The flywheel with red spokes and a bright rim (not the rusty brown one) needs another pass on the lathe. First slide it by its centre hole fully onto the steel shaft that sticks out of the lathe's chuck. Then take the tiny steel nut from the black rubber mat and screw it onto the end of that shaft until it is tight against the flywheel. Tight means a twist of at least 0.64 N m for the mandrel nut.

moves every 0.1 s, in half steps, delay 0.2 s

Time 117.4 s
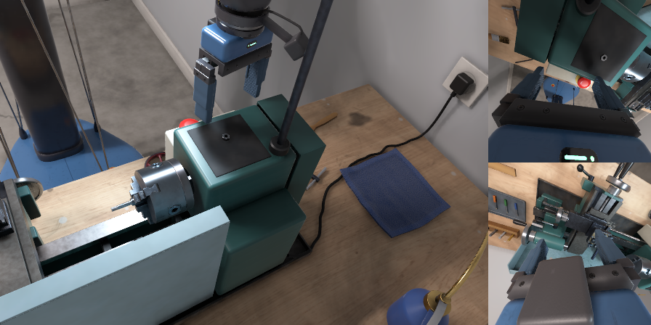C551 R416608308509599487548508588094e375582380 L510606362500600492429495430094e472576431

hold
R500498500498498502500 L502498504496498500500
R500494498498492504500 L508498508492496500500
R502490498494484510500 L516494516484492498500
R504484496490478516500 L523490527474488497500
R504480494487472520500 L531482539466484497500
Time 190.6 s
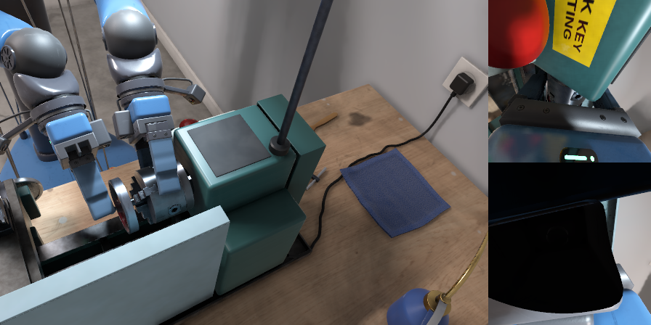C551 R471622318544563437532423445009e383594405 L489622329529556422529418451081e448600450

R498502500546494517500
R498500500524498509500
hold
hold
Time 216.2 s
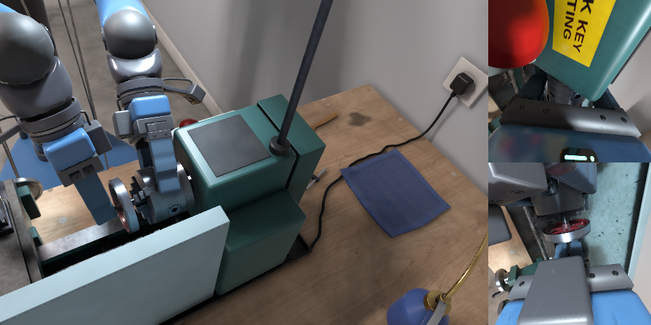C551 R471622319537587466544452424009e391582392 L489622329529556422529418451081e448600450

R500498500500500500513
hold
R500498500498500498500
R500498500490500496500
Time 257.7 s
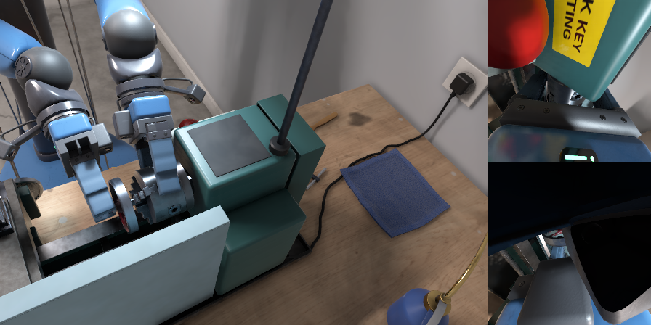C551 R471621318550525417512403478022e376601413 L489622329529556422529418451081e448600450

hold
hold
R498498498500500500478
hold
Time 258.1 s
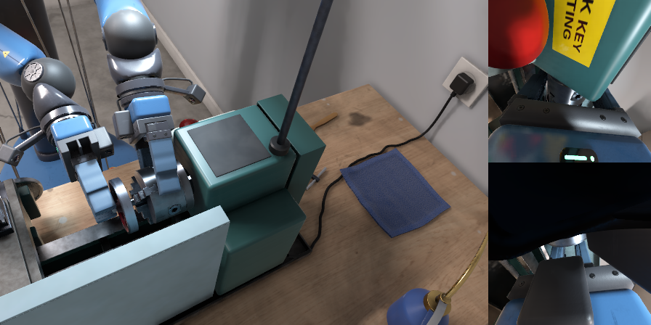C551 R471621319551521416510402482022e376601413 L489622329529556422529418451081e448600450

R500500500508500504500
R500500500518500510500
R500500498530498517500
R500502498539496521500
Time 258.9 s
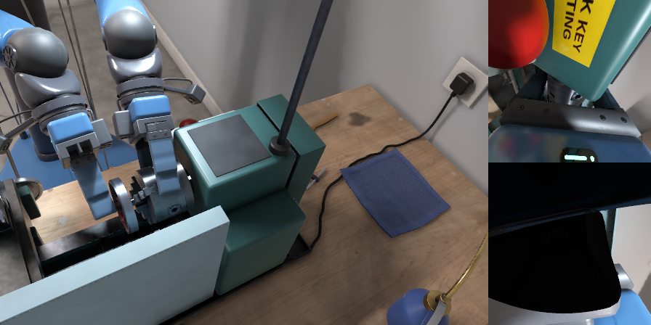C551 R471622318544564437532423445010e383594405 L489622329529556422529418451081e448600450

R500500502546494517500
R500500500524498509500
R500498500
hold
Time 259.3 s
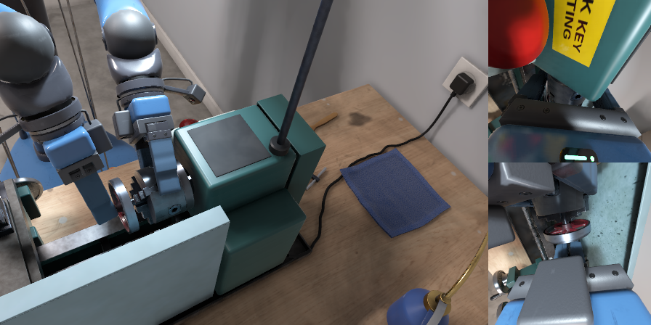C551 R471622319537586466544451425009e391582393 L489622329529556422529418451081e448600450

hold
R500498500500500500513
hold
R500498500492502496500
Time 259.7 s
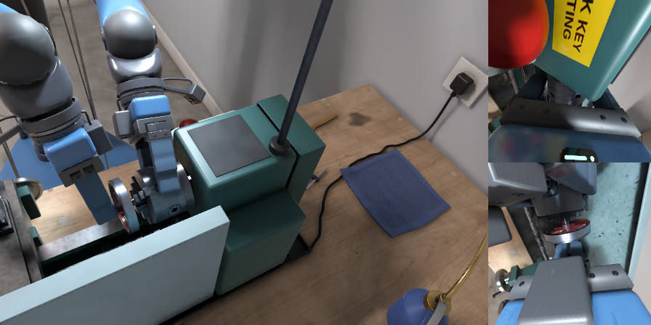C551 R471622319537586466544451425009e391582392 L489622329529556422529418451081e448600450

R500498498480502491500
R500498498458506485500
R500500498443510477500
R498498500439510472500
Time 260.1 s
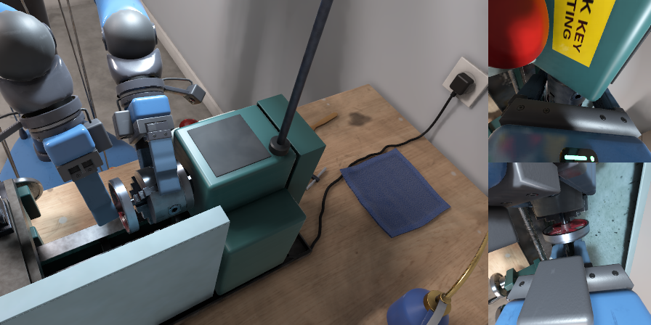C551 R471622318541577451539437433022e387588399 L489622329529556422529418451081e448600450

R498496498441508472500
R500496500445506473500
R500498502457504477500
R502500502466502481500
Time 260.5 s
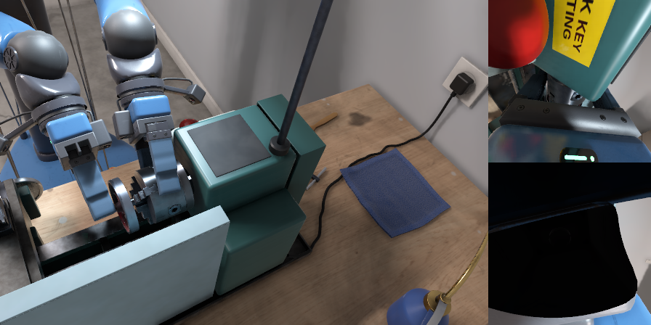C551 R471621318548539422519408466022e378599411 L489622329529556422529418451081e448600450

R502500502478500487500
hold
hold
R498500500500500500478
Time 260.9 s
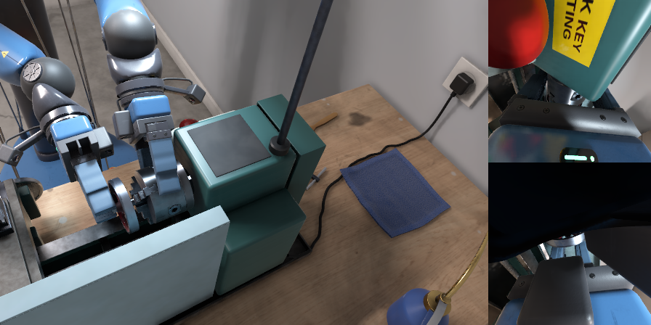C551 R471621318551521417510402482022e376601413 L489622329529556422529418451081e448600450

R498500500500500502500
R498500498508500506500
R498500498518500508500
R500500498530498515500
R500502500539498521500
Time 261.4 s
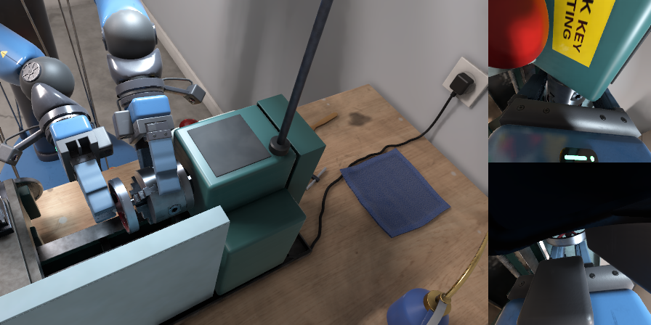C551 R471621318551526418513403478018e376600413 L489622329529556422529418451081e448600450

R500502500545496525500
R502504500559492530500
R502504500569488530500
R502504502561490526500
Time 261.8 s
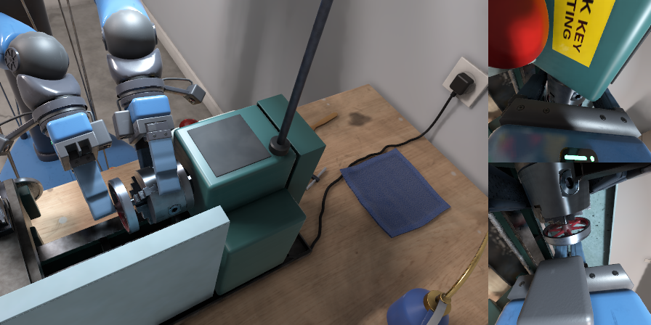C551 R471622318544564437532423445010e383594405 L489622329529556422529418451081e448600450

R500502502546494517500
R500500502524498509500
hold
hold
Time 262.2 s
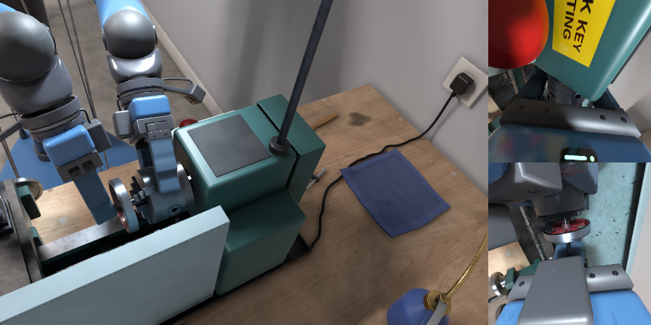C551 R471622319538586465544450425010e391582393 L489622329529556422529418451081e448600450

R500498500500500500512
R500500500498500500500
R502498500492502496500
R500498500480504491500
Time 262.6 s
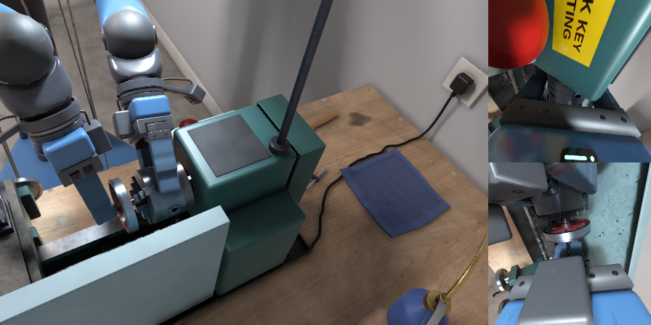C551 R471622319537586466544451425010e391582393 L489622329529556422529418451081e448600450

R500500498460506485500
R500500498443508477500
R498498498439510472500
R498496498441508472500
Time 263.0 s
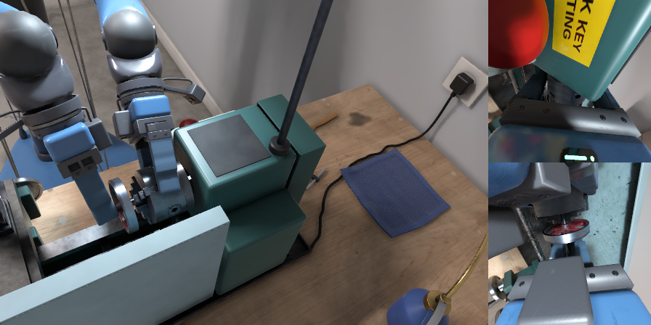C551 R471622318542573446537432436022e384592403 L489622329529556422529418451081e448600450

R500494498445506473500
R500498500457504477500
R502498502466502481500
R502498502478500487500
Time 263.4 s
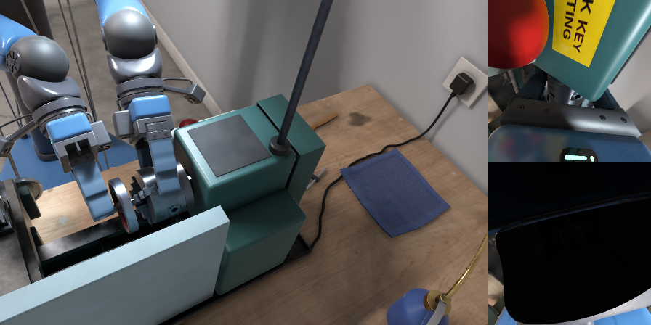C551 R471621318549535420518406470022e377600412 L489622329529556422529418451081e448600450

hold
hold
R498500498490502494500
R498500498480504489500
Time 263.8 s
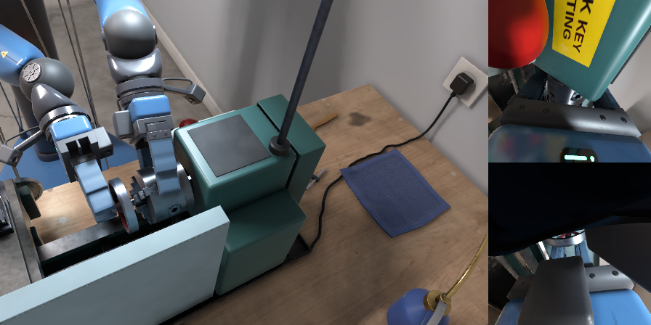C551 R471621318551521417511402482022e376601413 L489622329529556422529418451081e448600450

R500500500478502487500
R500496500478502487500
R500498502482502490500
R500498504490500494500
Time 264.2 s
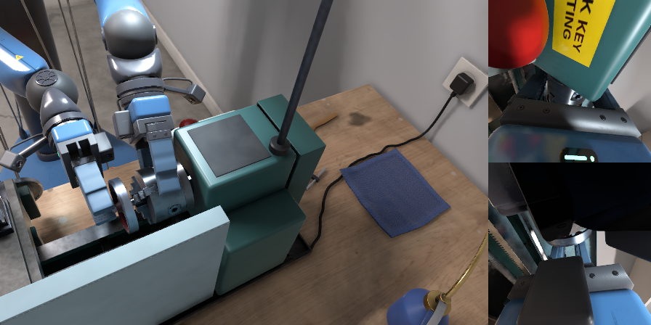C551 R471621318551506414503400495022e377600413 L489622329529556422529418451081e448600450

R500498502
hold
hold
R500500500500500500478
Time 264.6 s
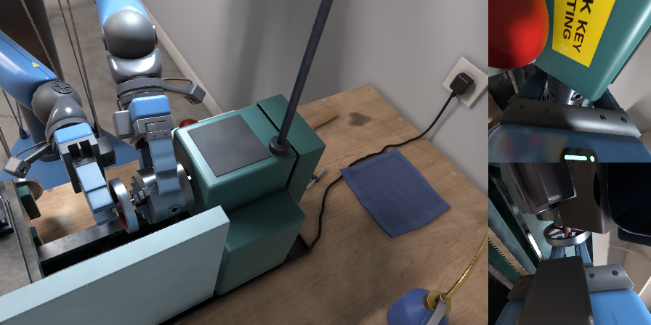C551 R471621318551498414499400501022e378600413 L489622329529556422529418451081e448600450

hold
R498500500508500504500
R498500498516500510500
R500500498520498513500
R500500498522498513500
R500500500522498513500
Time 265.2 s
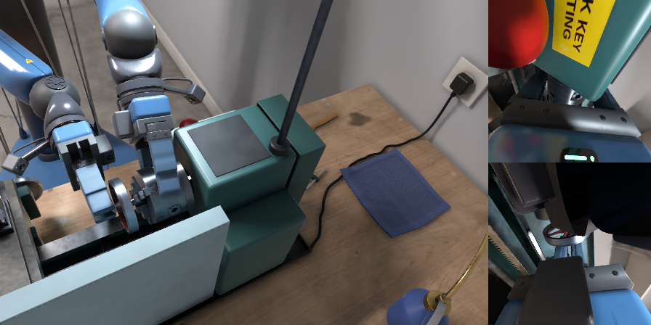C551 R471621318551508414504400494010e377601413 L489622329529556422529418451081e448600450

R500500500522498513500
R500500500522498513500
R500502500528498515500
R500502500540496519500
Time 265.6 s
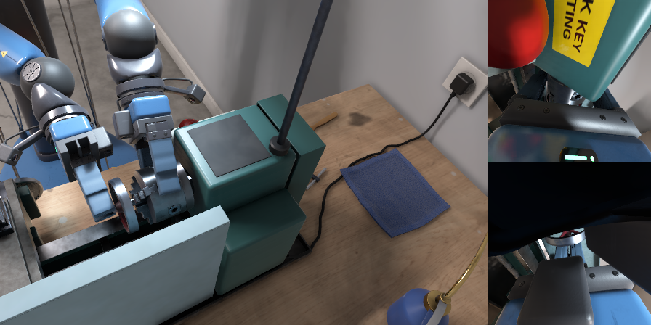C551 R471621318550527418514404477009e377600413 L489622329529556422529418451081e448600450

R500502500547496525500
R500504500553494527500
R500504500559492526500
R500504502557490523500
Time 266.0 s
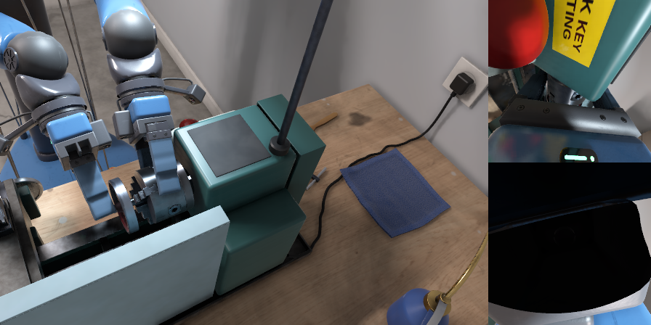C551 R471622318544563436531422445009e383594405 L489622329529556422529418451081e448600450

R500502502546494517500
R500500502530498511500
R500500500514498504500
hold
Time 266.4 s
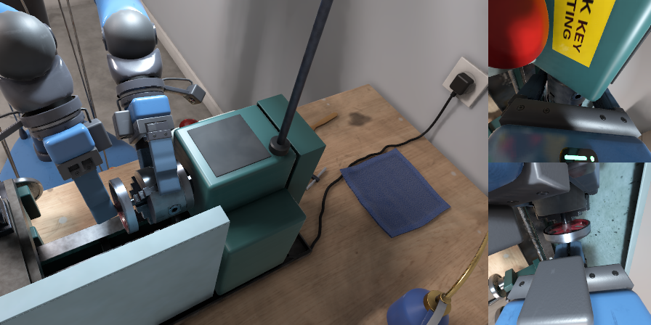C551 R471622319538585463543448426009e390582393 L489622329529556422529418451081e448600450

hold
R500500500500500500513
R500500500498500500500
R500498500492502496500
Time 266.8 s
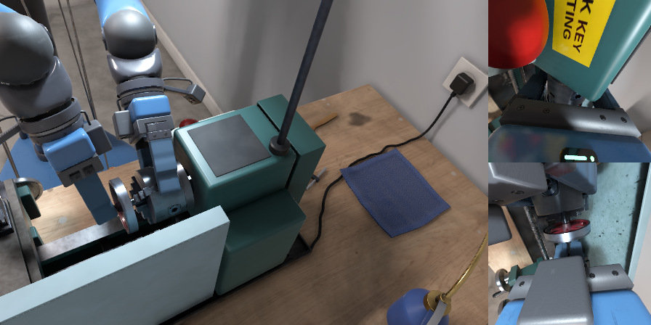C551 R471622319537586466544451425009e391582392 L489622329529556422529418451081e448600450

R500498500480504491500
R500500498460506485500
R500498498443508479500
R500496498437510472500
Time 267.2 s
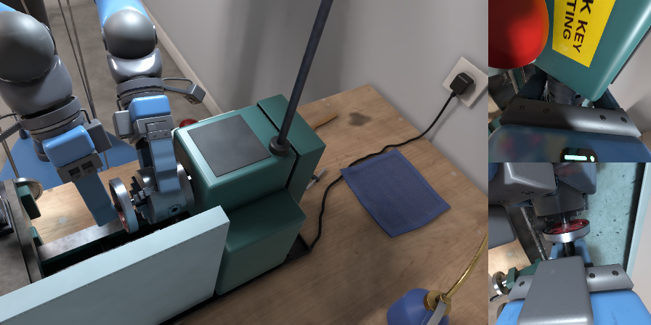C551 R471622318540580455540441430022e387588399 L489622329529556422529418451081e448600450

R500496498439508470500
R500496500447506473500
R500496502459504477500
R502498502466502481500
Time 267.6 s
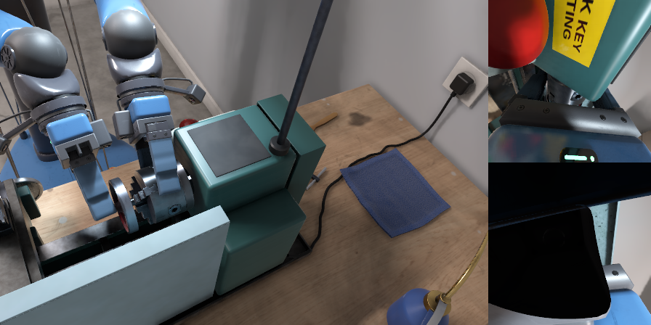C551 R471622318548544424522410462022e378599411 L489622329529556422529418451081e448600450

R500500502478500487500
hold
R500498500
hold
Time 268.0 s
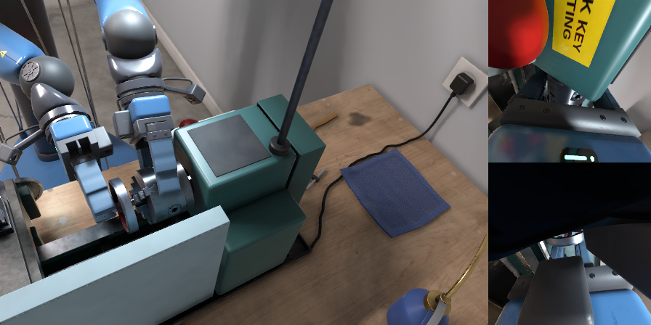C551 R471621319551521417510402481022e376601413 L489622329529556422529418451081e448600450

R500500498498500500478
hold
hold
R500498500508500504500
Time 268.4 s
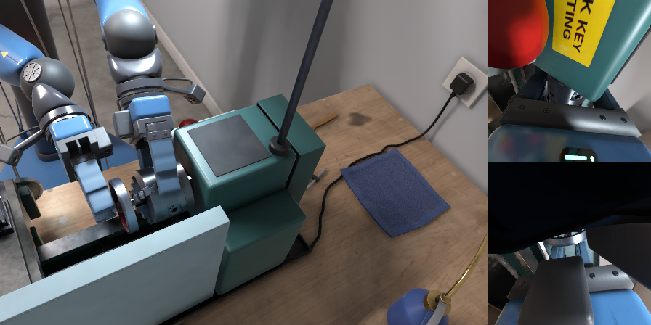C551 R471621318551520417510402482022e376601413 L489622329529556422529418451081e448600450

R500500500516500508500
R500502498526500515500
R500502498536498519500
R500502498543496523500
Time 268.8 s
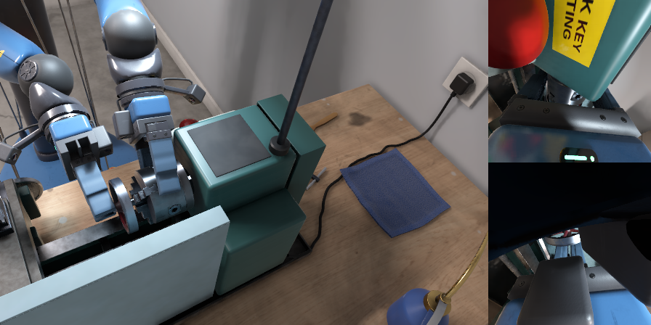C551 R471621318550529419515404474009e377600412 L489622329529556422529418451081e448600450

R500504498555494527500
R500506500569490530500
R500504500565490528500
R500502500551492521500
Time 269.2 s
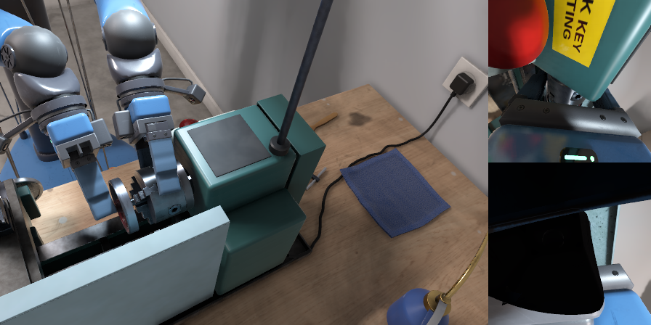C551 R471622318544566439533425443009e385591402 L489622329529556422529418451081e448600450

R500500500530496511500
hold
R500500500502502500500
hold
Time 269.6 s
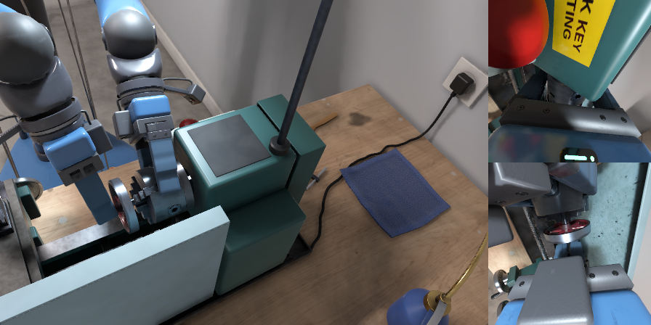C551 R471622319537586466544451425009e391582392 L489622329529556422529418451081e448600450

R500500500500500500513
hold
hold
R500498500492502496500
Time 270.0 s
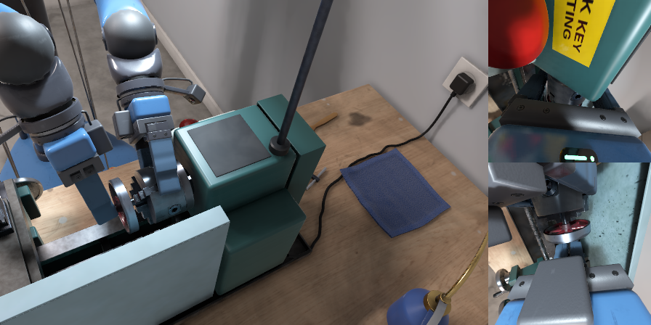C551 R471622319537587466544452424009e391581392 L489622329529556422529418451081e448600450

R500498498482502494500
R500502498464506487500
R500498498445508479500
R498498500439508474500
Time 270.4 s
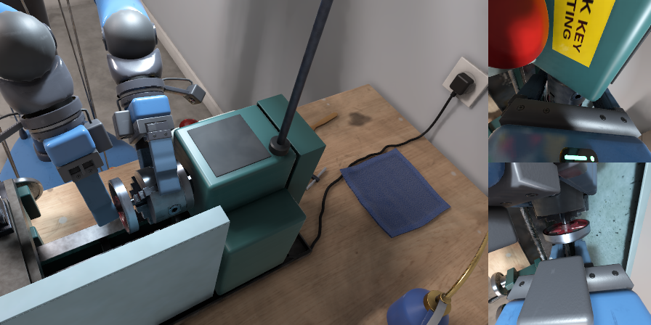C551 R471622318540578453539439432022e388587398 L489622329529556422529418451081e448600450

R500496498441508470500
R500496498445508471500
R500496500455504477500
R500498502464502481500
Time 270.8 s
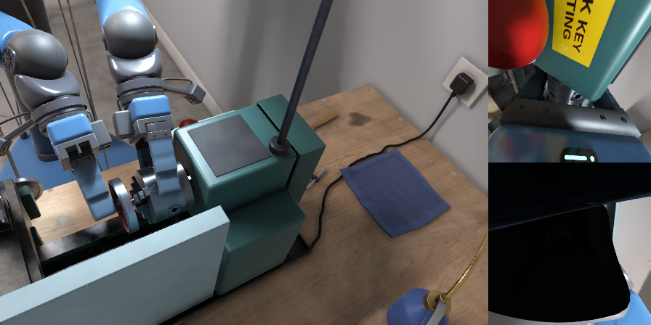C551 R471621318548541423520409464022e378599411 L489622329529556422529418451081e448600450

R500498502474502485500
R502500504488500494500
hold
hold
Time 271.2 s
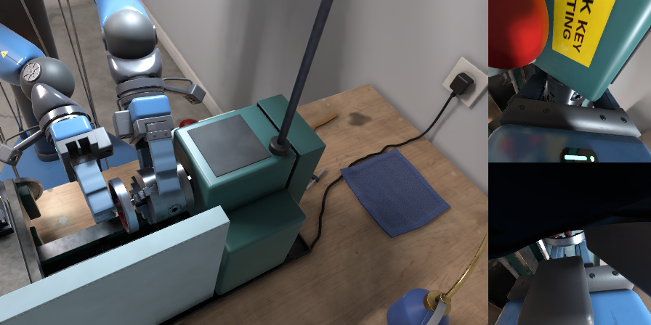C551 R471621318551521417511402482022e376601413 L489622329529556422529418451081e448600450

hold
R498500498500500500478
R498500498502500500500
R498500500508500504500
R498500500516500510500
R500500498530498517500
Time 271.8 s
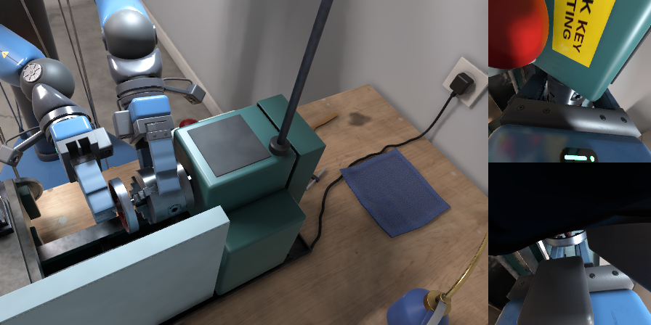C551 R471621318551522417511403481022e376601413 L489622329529556422529418451081e448600450

R500502498539496521500
R500504500545496523500
R500504498559494528500
R500504500569490530500
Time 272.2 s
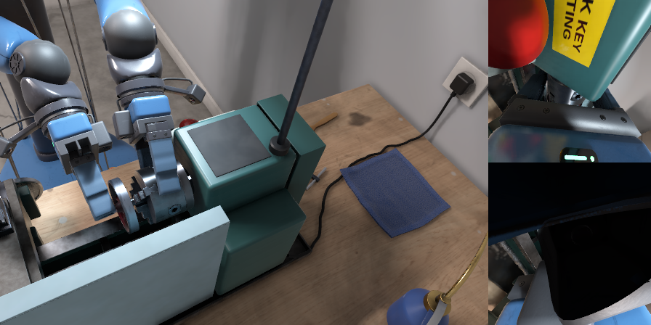C551 R471622318548548426524412459010e380597408 L489622329529556422529418451081e448600450

R500504502563490526500
R500502502546494519500
R500500500524498509500
R500500500508500502500
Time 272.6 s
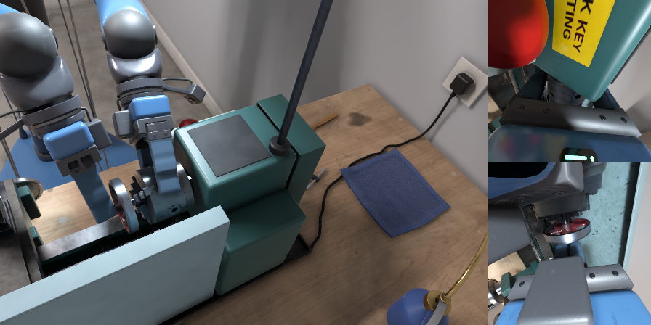C551 R471622319539583460542446427009e390583394 L489622329529556422529418451081e448600450

hold
hold
R500498500500500500513
R500498500498500498500
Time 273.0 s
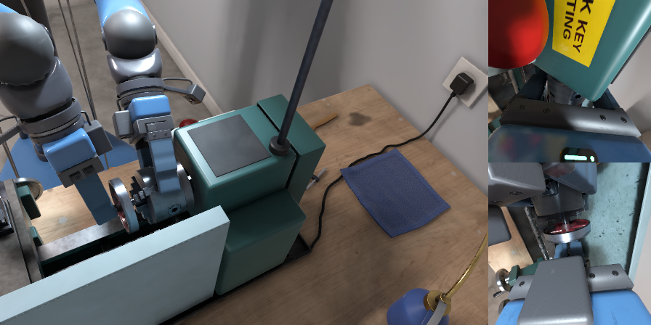C551 R471622319537587466544452424009e391581392 L489622329529556422529418451081e448600450

R500498500490500496500
R500498500480502491500
R500500498460506485500
R500500498443510479500
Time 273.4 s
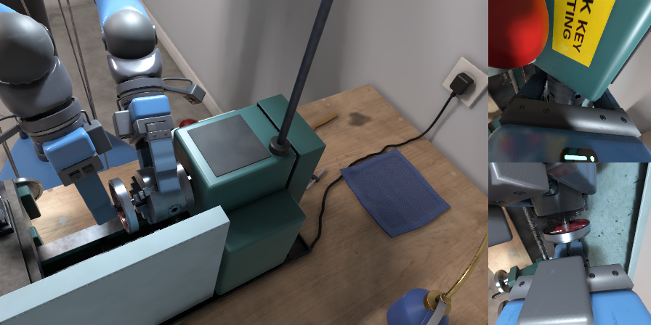C551 R471622319538584461543447427022e389585395 L489622329529556422529418451081e448600450

R500498498439510472500
R500496498441508470500
R500496500445506473500
R500496502457504477500
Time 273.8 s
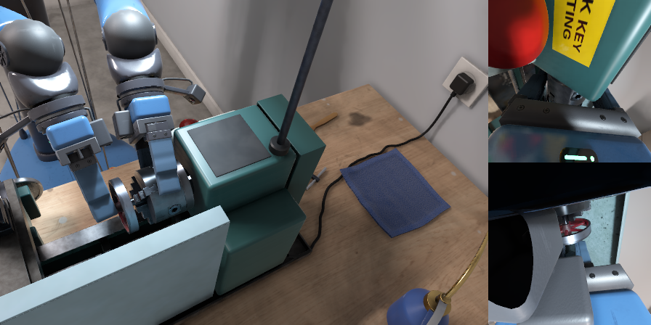C551 R471622318547554430527416453022e380598409 L489622329529556422529418451081e448600450

R500498502466502481500
R500500500478500487500
hold
R500498500
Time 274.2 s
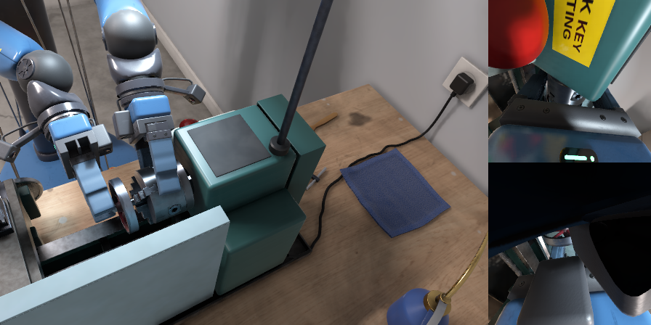C551 R471621318551523417511403480022e376601413 L489622329529556422529418451081e448600450

hold
R500500500500500500478
hold
hold
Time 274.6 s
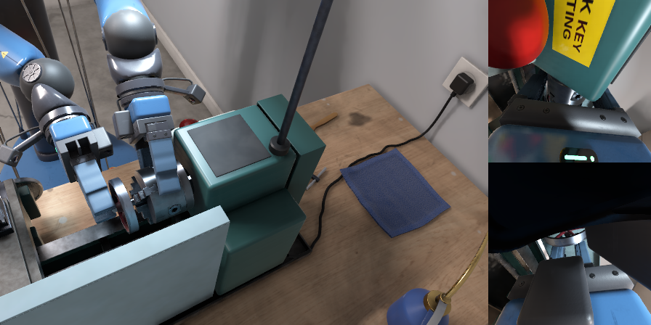C551 R471621318551521417510402482022e376601413 L489622329529556422529418451081e448600450

R500498500506500504500
R500500500514500508500
R498500498524500515500
R498502500535498521500
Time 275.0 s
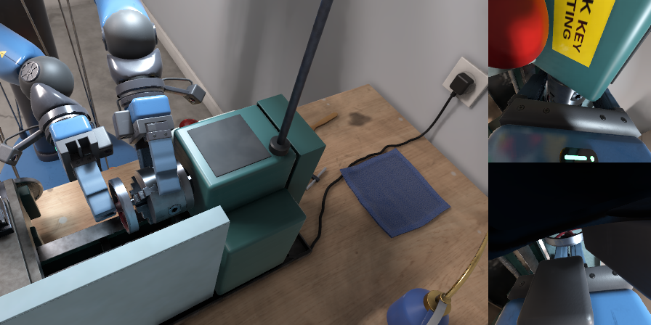C551 R471621318550529419514404475009e376600413 L489622329529556422529418451081e448600450

R500502500543496523500
R500504500557494527500
R500504500569490530500
R500504502565490526500
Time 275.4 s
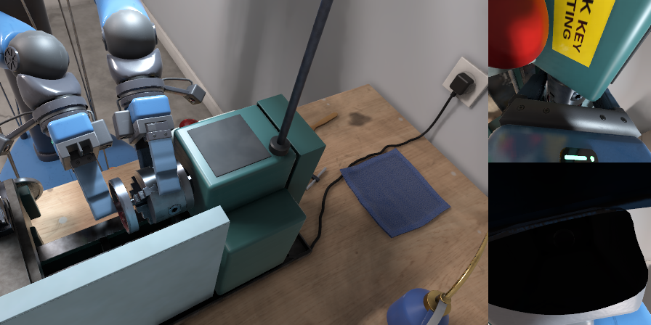C551 R471622318545560434530420447009e382595406 L489622329529556422529418451081e448600450

R498502502552494519500
R498500500530496513500
hold
hold
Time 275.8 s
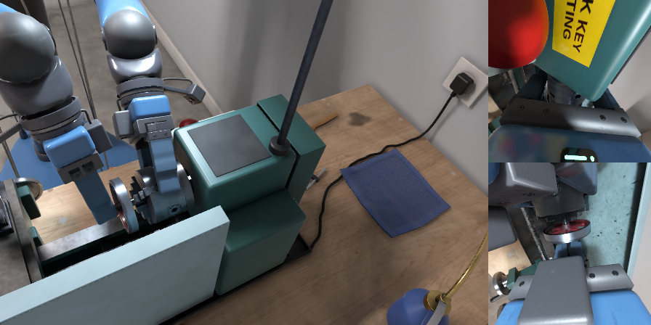C551 R471622319537586466544451425009e391582393 L489622329529556422529418451081e448600450

hold
R500498500
R500498500500500500513
hold
R500498500496500498500
R500498500488502494500
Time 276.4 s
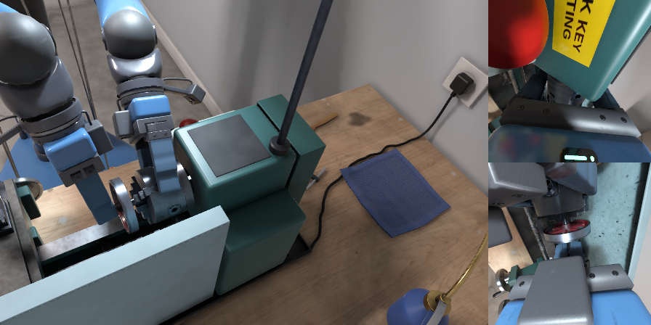C551 R471622319537587466544452425009e391581392 L489622329529556422529418451081e448600450

R500498498474504489500
R500500498454508483500
R500498498441510476500
R500498500439508472500
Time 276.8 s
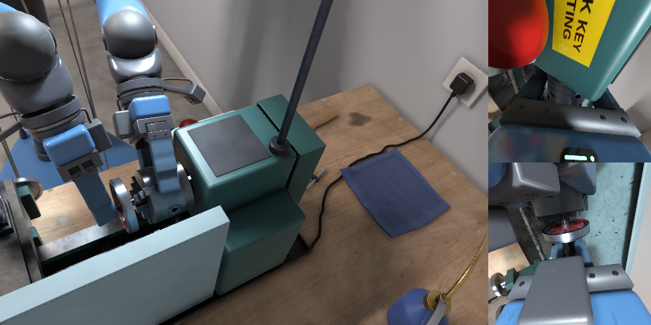C551 R471622318541578453539438432022e386590400 L489622329529556422529418451081e448600450

R498496498441508470500
R500496500449506473500
R502498502461502479500
R502500502470500483500
